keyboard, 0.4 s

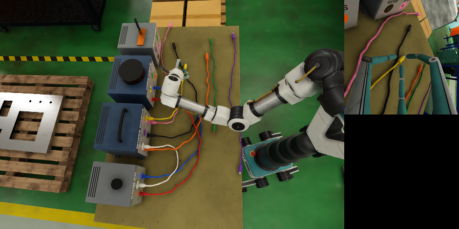R -74 1020 641, 10 67 74, 90 -37 21, 34, tips 0 -23 200, 20 12 200, -20 12 199. Base. Camera 1089, -11 94 32, 99 12 0

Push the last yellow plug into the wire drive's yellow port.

> d8 f9 w10 i3
